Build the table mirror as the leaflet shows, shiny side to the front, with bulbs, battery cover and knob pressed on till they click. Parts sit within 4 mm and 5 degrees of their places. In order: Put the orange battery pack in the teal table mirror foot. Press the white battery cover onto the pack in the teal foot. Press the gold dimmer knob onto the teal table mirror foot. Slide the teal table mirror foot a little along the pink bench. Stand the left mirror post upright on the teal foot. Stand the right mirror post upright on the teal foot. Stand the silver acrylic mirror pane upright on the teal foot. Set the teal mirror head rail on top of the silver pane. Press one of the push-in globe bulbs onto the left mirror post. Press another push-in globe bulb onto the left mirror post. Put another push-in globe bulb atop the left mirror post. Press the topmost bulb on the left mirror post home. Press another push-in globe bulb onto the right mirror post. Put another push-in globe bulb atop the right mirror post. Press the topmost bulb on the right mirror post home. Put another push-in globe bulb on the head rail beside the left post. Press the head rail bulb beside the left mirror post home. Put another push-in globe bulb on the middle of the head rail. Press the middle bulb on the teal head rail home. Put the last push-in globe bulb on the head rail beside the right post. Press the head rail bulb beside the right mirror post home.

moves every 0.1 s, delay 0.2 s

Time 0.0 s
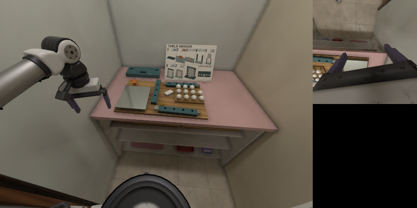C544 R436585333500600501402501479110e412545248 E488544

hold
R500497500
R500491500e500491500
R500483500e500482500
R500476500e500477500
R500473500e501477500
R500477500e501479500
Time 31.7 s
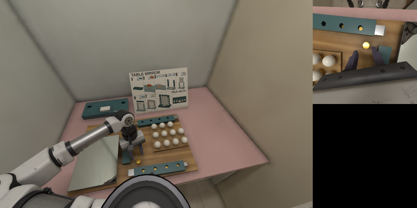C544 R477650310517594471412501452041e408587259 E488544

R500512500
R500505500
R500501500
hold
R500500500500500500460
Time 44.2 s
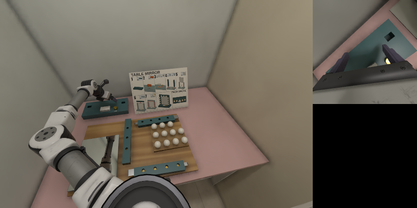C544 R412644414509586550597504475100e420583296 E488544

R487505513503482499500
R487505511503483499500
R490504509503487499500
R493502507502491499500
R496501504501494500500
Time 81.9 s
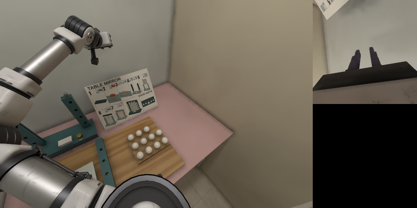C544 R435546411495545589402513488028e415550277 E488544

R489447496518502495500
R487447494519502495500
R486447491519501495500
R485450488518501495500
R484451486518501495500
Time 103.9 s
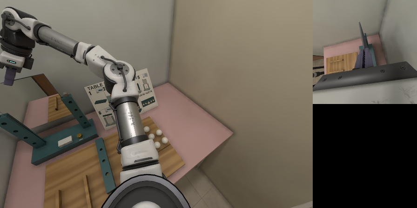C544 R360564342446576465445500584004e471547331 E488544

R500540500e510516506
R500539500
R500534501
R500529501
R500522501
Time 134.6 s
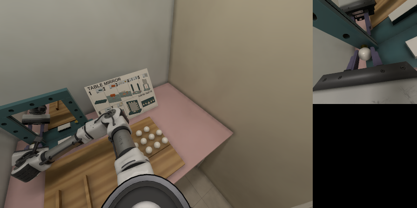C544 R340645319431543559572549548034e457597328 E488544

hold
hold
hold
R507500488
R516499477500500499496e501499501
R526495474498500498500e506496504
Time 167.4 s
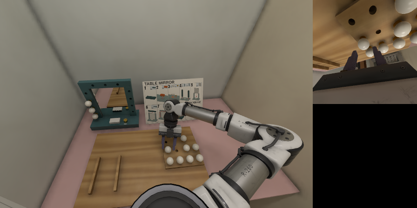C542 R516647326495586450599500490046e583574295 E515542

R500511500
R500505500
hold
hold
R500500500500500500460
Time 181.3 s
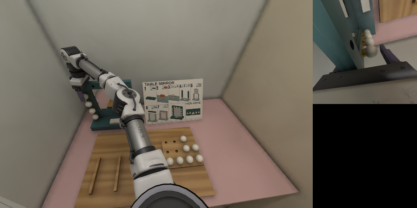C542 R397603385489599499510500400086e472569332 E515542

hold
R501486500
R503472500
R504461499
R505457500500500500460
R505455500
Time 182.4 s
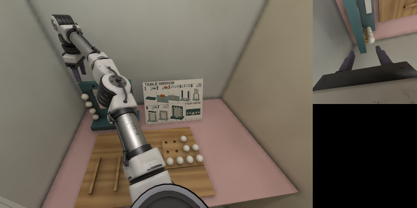C542 R402573389485599503515506401056e467551326 E515542

R542485507508484506500
R547488495506484504500
R550493486504484502500e564513509
R551499480503485500500e565505502
R551505475501486497500e565498494
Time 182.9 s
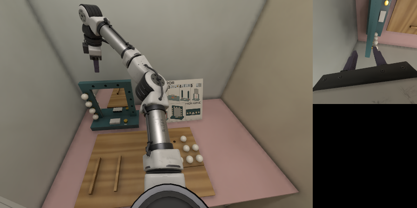C542 R423565394471595511541523411046e495554336 E515542

R550510472500487496500e561494490
R548514472499488495500e555497487
R547518473499489494500e550498484
R547521473498490494500e547499482
R547523474497491494500e545497479
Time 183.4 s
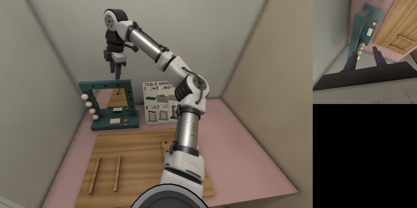C542 R450570381475596507562522425046e529555333 E515542

R546526475497491493500e542498477
R545528476497492493500e537505479
R545529478496493494500e535503477
R545530480495494495500e534500474
R543531482496494496500e531507476
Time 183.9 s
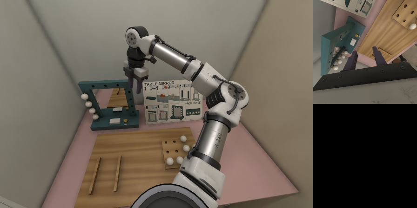C542 R475583367485599500576512436046e553555322 E515542

R539530484496495497500e528516479
R531524488496497498500e520513484
R523517492497498498500
R514510495
R507506498
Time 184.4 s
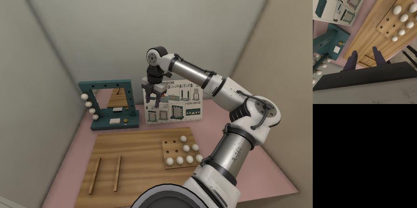C542 R494597360490599493581503442046e569559310 E515542

hold
hold
hold
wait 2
R505505500499500500500
R518516500498500500500e510506490
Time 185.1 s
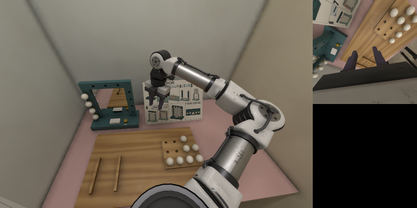C542 R498600358492599491582502442046e572561308 E515542

R535531499497501500500e518510480
R549545495496501501500e525517470
R557555488496501502500e528521462
R559559481495500502500e528524457
R555556476495500503500e523522458
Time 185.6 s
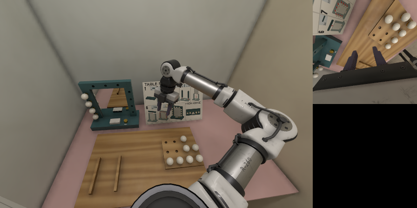C542 R512612358491599487581500442046e579566300 E515542

R545549474496500503500e518518461
R532537477498500502500e513514469
R518521485499500501500e507507481
Re502501493
R501501499
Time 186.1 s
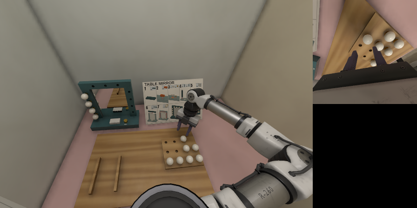C542 R538640346486597479581500442046e590577279 E515542

hold
hold
R501510500
R501520500
R501523500
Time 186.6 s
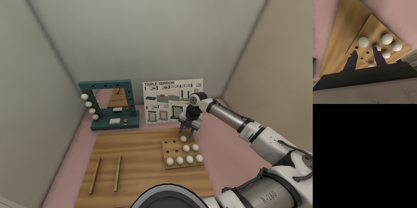C542 R539642344486597479581500442046e591577277 E515542

R500521500
R500519500500500500500
R500517500
R500511500e500502500
R500505500
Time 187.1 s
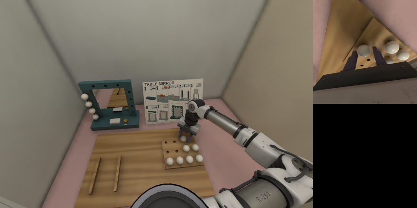C542 R540653344485597479581499442046e591584277 E515542

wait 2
R500500500500500500460
R500500500500500500460
R500500500500500500460
hold
R500500500500500500460
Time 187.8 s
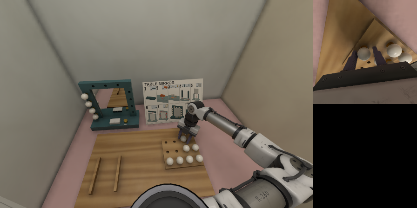C542 R540655344485597479581499442046e591584278 E515542

R500500500500500500490
R500500500500500500490
R500500500500500500490
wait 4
R500488500
R497476501501500500500
R485472508506499499500
R470475516511497498500e497486511
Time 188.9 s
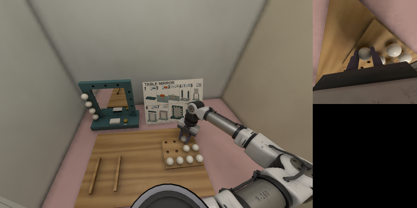C542 R540654344485597479581500442034e591584277 E515542

R459482519516497498500
R454489519518497498500
R453494518519497499500
R453496518519498501500e493503516
R453498516519498502500
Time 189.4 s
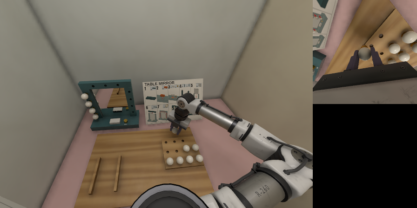C542 R523642351489599500584509446034e589579283 E515542

R453499514519498503500
R454499513520498504500
R456499514520498504500
R457500514519498504500
R459500515519498503500
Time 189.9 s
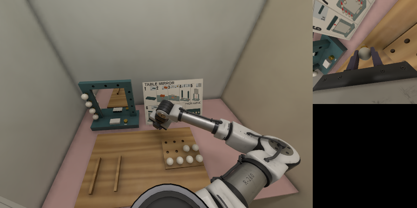C542 R498641360485593534585530456034e584584292 E515542

R463501516519499503500
R467500516518499503500
R471500517518500501500
R475501518519500500500
R479502518519500499500
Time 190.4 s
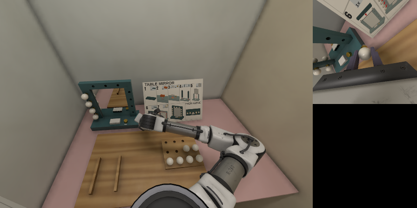C542 R476641367477574563583548473034e576596302 E515542

R482502518519500498500
R484502517519500497500
R487503515519500497500
R490504512518500497500
R492505509517499497500
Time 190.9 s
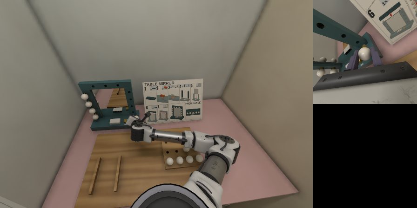C542 R465642376478552583584553489034e566608308 E515542

R494506506514499497500
R496507504511499498500
R498505503506499498500
R500502502502499499500
hold
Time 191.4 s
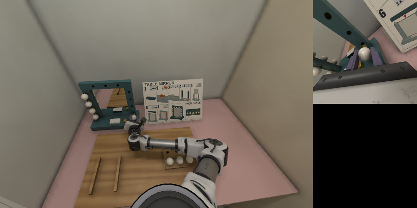C542 R460645381478524595587549507034e561616308 E515542

R501500501
hold
hold
hold
hold
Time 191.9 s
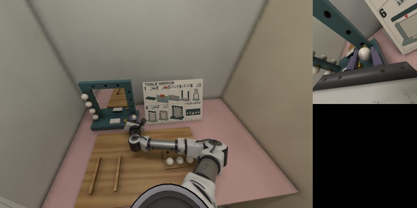C542 R460645382478523595587549509034e561616308 E515542

hold
R495500505500500501500
R492500509500500502500
R494501507
R497500504
R499499506
R500500508
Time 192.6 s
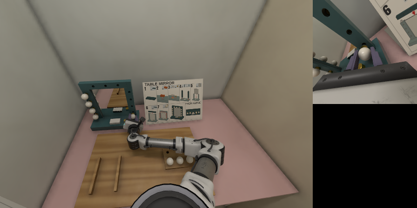C542 R458645385477522595586550509034e559617310 E515542

R500500506
R500500503
hold
hold
hold
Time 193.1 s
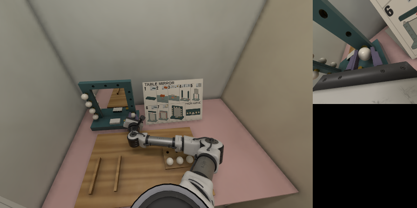C542 R458645387477523595586550509034e558617311 E515542

R499500504
R499500508
R499500509
R499499509
R499500510
R499500509
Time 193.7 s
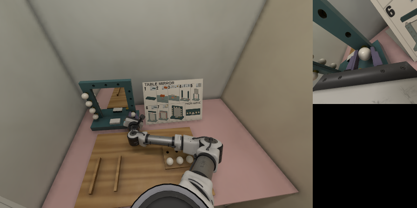C542 R458645389478523595586550508034e557617312 E515542

R499500506
hold
hold
R499500501
R500500496
R500500495
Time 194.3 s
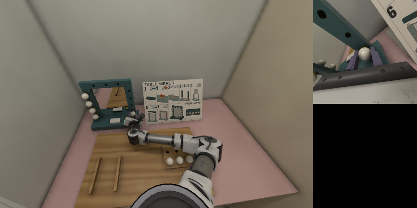C542 R457645391478523595586550508034e557616312 E515542

hold
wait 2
R499499498
R499499500499500500516
hold
R500499499500499500500
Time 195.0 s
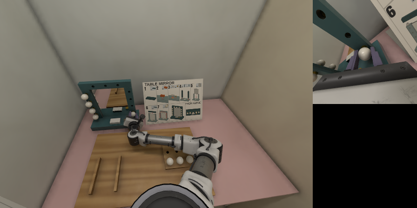C542 R458645390478522595586550509034e557617311 E515542

hold
hold
hold
hold
hold
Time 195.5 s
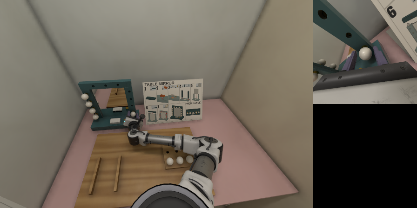C542 R457645390477523595586550509050e557616312 E515542

hold
R501501486
R503500472500501500496e507502493
R507497467497502501500
R513496469492503502500
R519497477487504502500
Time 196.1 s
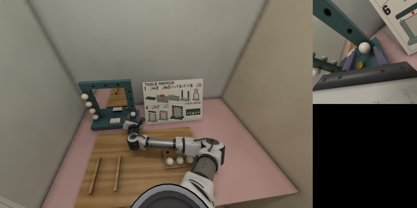C542 R459645382478523595586550508050e559617310 E515542

R524498487483505501500
R527500492481505499500
R528503492481504498500
R529504491481503497500
R529504489480502497500
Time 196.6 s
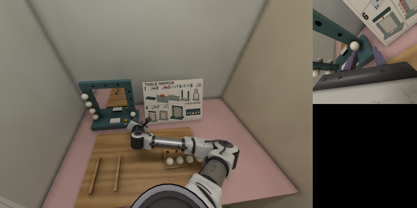C542 R470644373485548586586550487046e567611305 E515542

R531504488480502497500
R532504487481502498500
R533503486481502498500
R534501485480502498500
R536498484480502499500
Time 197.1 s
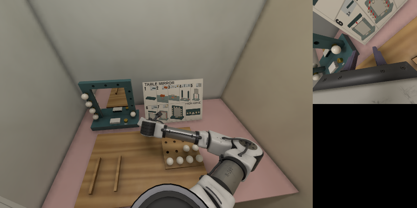C542 R487646367491576564587537468046e577599300 E515542

R538496483480502500500
R540493482480502501500
R541491481481502502500
R543489478481502502500
R546488476480502503500
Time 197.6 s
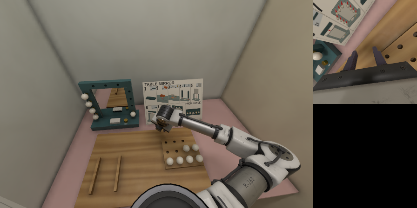C542 R508644358494594533586522454046e586587289 E515542

R546490471480503504500
R544493467481503503500
R540498463481503503500e508494471
R533503461482502503500e506495474
R523507466485502503500e504499480
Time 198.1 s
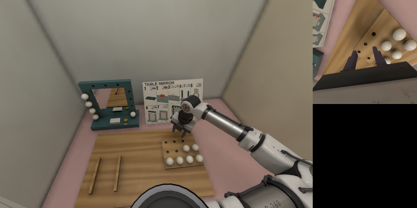C542 R532639343489599499583509444046e592581273 E515542

R514509474489501502500e503501485
R507508485494500501500
R503504494
R501502499499500499500
R500501500
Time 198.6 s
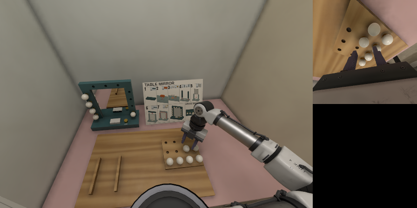C542 R541643329485597480581501442046e595581262 E515542

hold
hold
hold
R500509501
R500517501
R499520501
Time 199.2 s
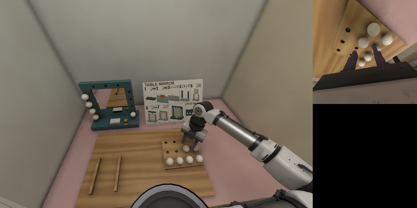C542 R541643329485597479581500442046e594581263 E515542

R500520501
R500519500
R500517500
R500511500
R500505500
